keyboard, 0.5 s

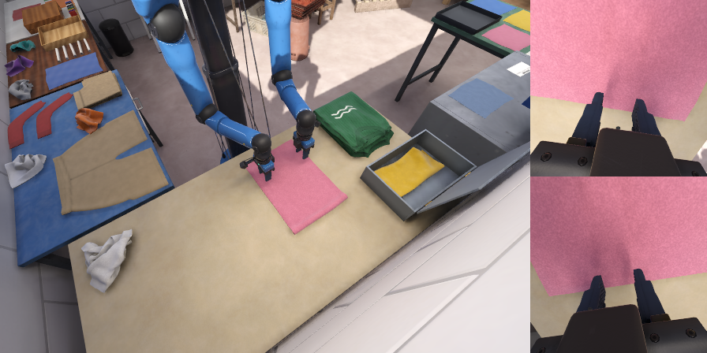R -53 927 576, 0 100 0, 55 0 -84, 40. L 125 928 693, 0 100 0, -55 0 84, 41. Base. Camera 1792, -5 85 52, 100 6 0

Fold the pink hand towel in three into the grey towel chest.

R> d1 f25 s4 L> d2 f24 s4
